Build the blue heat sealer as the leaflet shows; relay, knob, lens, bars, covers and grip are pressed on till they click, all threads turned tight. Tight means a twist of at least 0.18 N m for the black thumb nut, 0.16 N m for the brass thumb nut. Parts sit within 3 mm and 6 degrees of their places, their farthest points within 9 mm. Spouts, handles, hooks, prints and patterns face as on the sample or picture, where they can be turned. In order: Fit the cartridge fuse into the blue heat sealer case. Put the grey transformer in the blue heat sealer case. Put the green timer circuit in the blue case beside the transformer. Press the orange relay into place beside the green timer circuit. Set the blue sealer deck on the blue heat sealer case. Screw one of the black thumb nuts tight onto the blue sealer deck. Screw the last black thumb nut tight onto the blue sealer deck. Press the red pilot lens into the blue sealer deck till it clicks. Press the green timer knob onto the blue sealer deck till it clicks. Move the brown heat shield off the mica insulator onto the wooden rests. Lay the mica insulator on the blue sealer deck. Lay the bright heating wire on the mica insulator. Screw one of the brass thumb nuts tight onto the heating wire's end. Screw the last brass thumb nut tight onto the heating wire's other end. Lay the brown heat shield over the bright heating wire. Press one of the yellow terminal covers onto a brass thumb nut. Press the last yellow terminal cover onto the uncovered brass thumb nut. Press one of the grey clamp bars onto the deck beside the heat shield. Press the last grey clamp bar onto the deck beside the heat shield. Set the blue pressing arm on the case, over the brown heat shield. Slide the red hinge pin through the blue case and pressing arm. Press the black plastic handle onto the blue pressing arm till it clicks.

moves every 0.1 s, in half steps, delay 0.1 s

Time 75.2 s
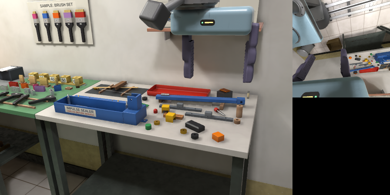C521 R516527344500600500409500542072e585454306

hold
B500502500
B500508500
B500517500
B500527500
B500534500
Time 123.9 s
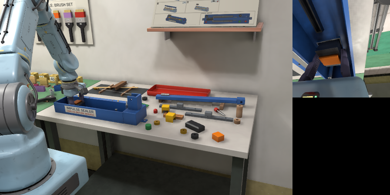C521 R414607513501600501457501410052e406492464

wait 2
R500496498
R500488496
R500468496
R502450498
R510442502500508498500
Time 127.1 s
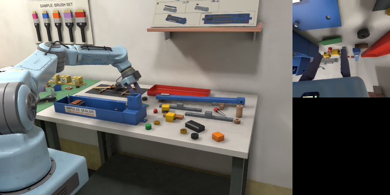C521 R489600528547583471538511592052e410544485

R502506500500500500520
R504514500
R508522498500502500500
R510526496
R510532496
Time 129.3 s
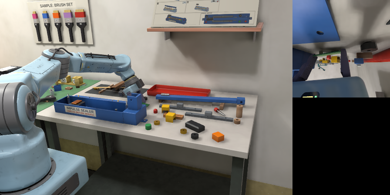C521 R492608527547583471539511592066e411550485

R480436496492494508500e490452496
R462420492484486516500
R444420486476480524500
R432436484470472536500
R430462484466466544500
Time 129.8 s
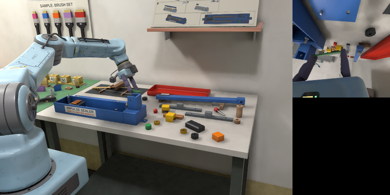C521 R480590524536586463520532593066e408533483

R426482484464460554500
R422494481462456562500
R422500483466456564500
R424500485472458564500
R424498485480460566500
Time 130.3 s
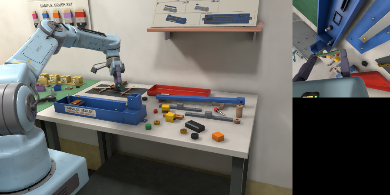C521 R457588519504583444454551572066e414525481

R426498482484462568500
R424502483486462570500
R426510484492466568500e518498500
R426532486496470562500
R426552486498476554500
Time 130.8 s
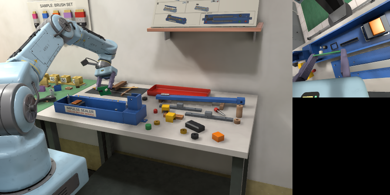C521 R438591515477572435414517549066e419523480

R448552490498486536500
R474538494500494518500
R490522498502496508500
hold
hold
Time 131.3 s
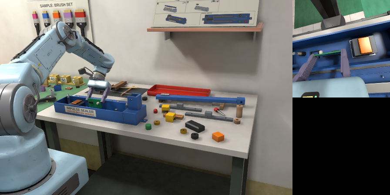C521 R431599514469567433409500541066e420527482

R500500500
hold
R500504500498502500500
R500508500
R500512500
R500512500
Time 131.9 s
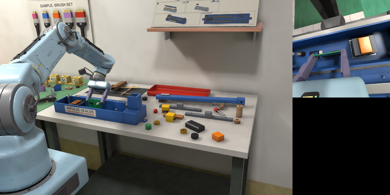C521 R431600514469567433409500542066e420528482

R500512500
R500512500
R500512500
R500510500
R500510500
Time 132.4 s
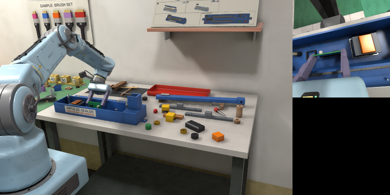C521 R431604514469567433409500542066e420531483

R500510500
hold
R500500500
hold
hold
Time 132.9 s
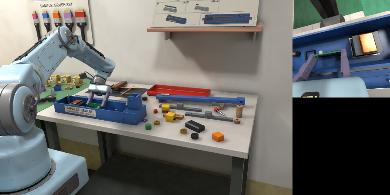C521 R431604514469567433409500542066e420531483

hold
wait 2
R498500498498500500500
R498500496
R500500498498500502500
R500500498
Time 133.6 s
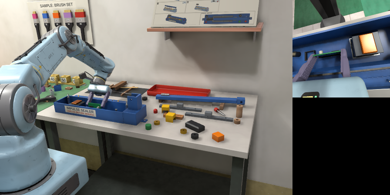C521 R431604514468566432409500542066e420531483

hold
hold
R498500498500500500510
hold
R500500498
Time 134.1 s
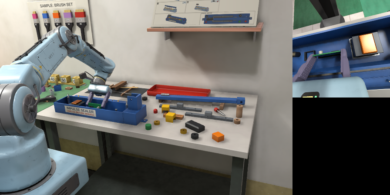C521 R430604514468566432409500542072e420531483

hold
hold
hold
R500496502
R500490506
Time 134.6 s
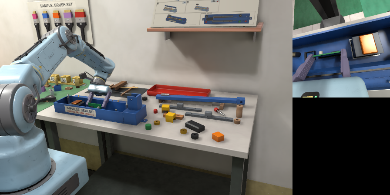C521 R430604514468566432409500542072e420531483

R502476512
R506464516
R512452514
R522444506502500500500
R542436486506498498500
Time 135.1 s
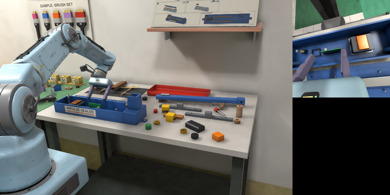C521 R433594517469567432409500542072e424527481

R558432468510496498500
R570430454514496498500
R576432447516496498500e508410460
R578442445518494496500e508416456
R580458443522490498500e516422454
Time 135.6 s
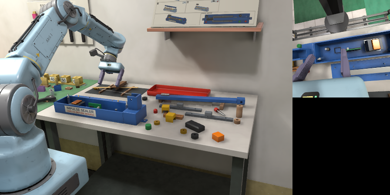C521 R452576504473576441408497538072e427503471

R588478439530486500500e522428452
R596492435536482500500
R598500433540478498500
R602502433540478498500
R596500437538478496500
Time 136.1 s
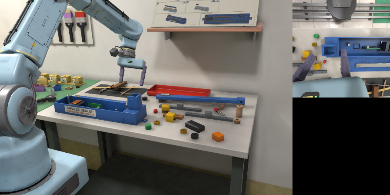C521 R478573486481592466403487519072e436484456

R592502441538478496500
R594500439542476500500e558462436
R598500437544476504500
R590500441546478508500
R582498445546480512500
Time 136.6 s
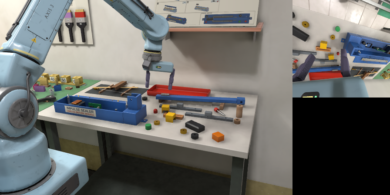C521 R505573468482598505402483489072e454475437

R576498449544482512500
R576498449544482510500
R578498447546482508500
R580498447548482506500e583524423
R582500445550482504500e585536423
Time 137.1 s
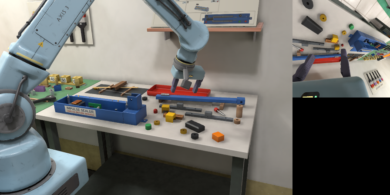C521 R526573453471587541407486465072e477478416

R582518445548486504500
R580540445544490504500
R572564452536492504500
R564584454528496504500
R556588460522498506500e576604433
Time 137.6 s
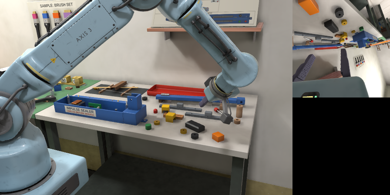C521 R545588440464567565411497454072e501498397

R550578464520498504500e563602422
R538558472516500502500e544580438
R526542480510500502500e528560458
R512520492e512530480
R504506498
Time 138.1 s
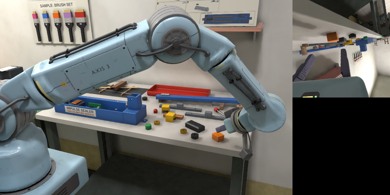C521 R553600434462559571412500453072e512517383

hold
hold
R496514508500502500466
R492528514500504500500
R488540520500504500500
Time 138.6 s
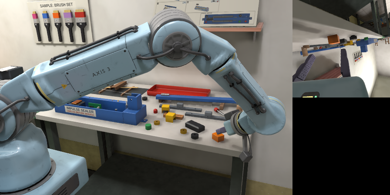C521 R552603436463560572411500454064e512519383

R490542520502504500500
R494532516
R500518510
R502508506
R500504502
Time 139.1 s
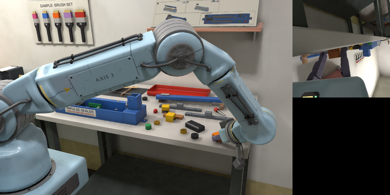C521 R551610440465559573410500456038e514523385

hold
hold
R500500500500500500480
hold
hold
hold
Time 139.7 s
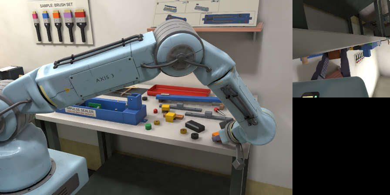C521 R551610439465559573410500456026e514523385

hold
hold
hold
R500500500500500500490
hold
hold
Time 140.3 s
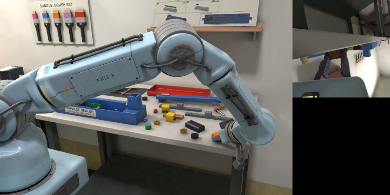C521 R551610439465559573410500456026e514523385

hold
hold
R500492500
R500480500
R494460504498500500500
R486442508494500502500
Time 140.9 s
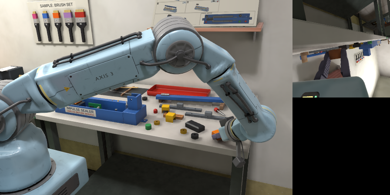C521 R550606440465559572410500456026e513519385

R470424520490500502500
R454412528486502504500
R442400536482502506500e438394546
R436400540478502508500
R428414546472504508500
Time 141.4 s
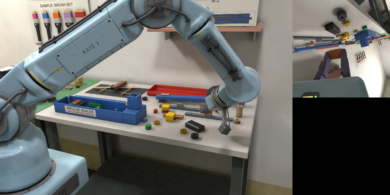C521 R538582448463568564409490459026e499494394

R420438549464506510500
R412470553454510510500
R402492559446512510500
R398500561442514508500
R400502559442516506500
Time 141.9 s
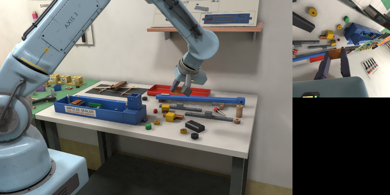C521 R513573463461586534408467479026e478478416

R404502557444516502500
R404504557444516498500
R400502561442518496500
R400500561444520492500e417514589
R400500563444520488500
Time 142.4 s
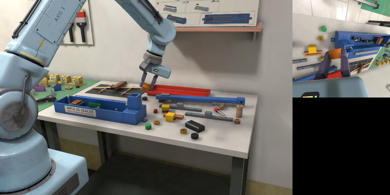C521 R487574478465593493407466514026e456477439

R398502563444518486500
R402514559448516486500
R408534555456514484500
R420560549466512486500
R434584542476508490500
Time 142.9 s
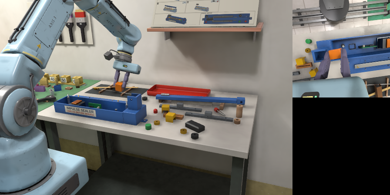C521 R462580494473586457408490538026e438490461

R446594534482506492500
R452592530486506494500
R464574522490504496500
R480552514494502496500e482544526
R492526506e486522514
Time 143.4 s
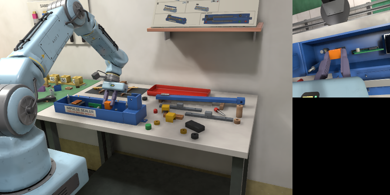C521 R451602502476581447409500542026e432509474

R496508502
hold
hold
hold
R500504500
R500508500
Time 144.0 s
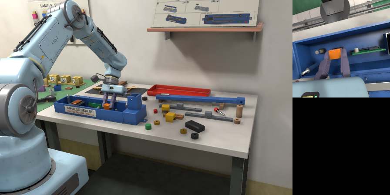C521 R450603502476582447409501542026e432510474

R502512500
R502512500
R500512500
R500510500
R500512500
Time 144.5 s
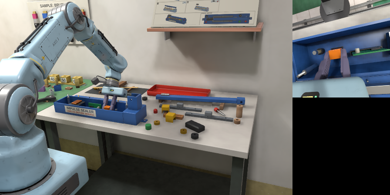C521 R450606502476582447409501542026e432512475

R500514500
R500500500
hold
hold
hold
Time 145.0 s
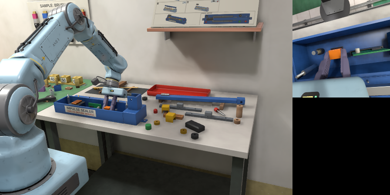C521 R450606502476582447409501542026e432512475

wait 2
R500504500
R500508500
R500514500
R500518500
hold
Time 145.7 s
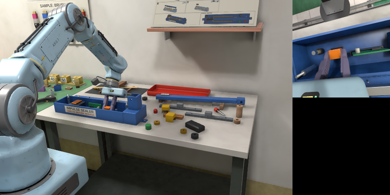C521 R450606502476581447410501543026e432513476

hold
R500516500502498502500
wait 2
R500524498
R500528498
R500528498
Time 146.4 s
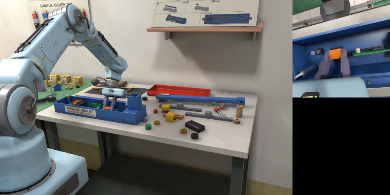C521 R450607502476581447409501542026e432513476

hold
hold
R500512498
R500502498
R500500498
hold
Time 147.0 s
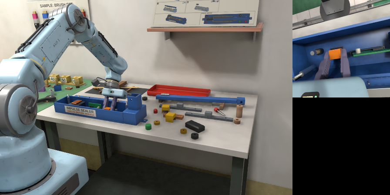C521 R450607502476581447409501542026e432513476

hold
R500500498500500500510
R500500498500500500506
hold
hold
